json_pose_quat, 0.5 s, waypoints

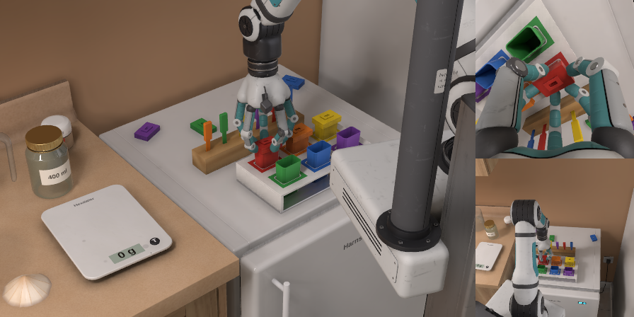R 473 228 99, -15 1 -99, 92 37 -13, 32, tips 0 -27 146, 32 -5 145, 15 18 145, -12 18 145, -31 -11 145. Base. Camera -811 638 1001, 79 -22 -57, -27 -96 -1
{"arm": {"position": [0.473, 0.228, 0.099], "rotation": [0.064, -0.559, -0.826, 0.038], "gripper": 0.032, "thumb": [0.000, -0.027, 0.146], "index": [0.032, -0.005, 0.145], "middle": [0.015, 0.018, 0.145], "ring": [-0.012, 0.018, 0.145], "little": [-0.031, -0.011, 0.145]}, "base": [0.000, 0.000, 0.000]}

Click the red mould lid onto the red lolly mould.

{"arm": {"position": [0.474, 0.227, 0.086], "rotation": [0.012, -0.561, -0.828, 0.011], "gripper": 0.016, "thumb": [0.000, 0.001, 0.129], "index": [-0.004, -0.003, 0.125], "middle": [0.014, -0.007, 0.132], "ring": [-0.013, -0.011, 0.130], "little": [0.004, 0.000, 0.124]}}
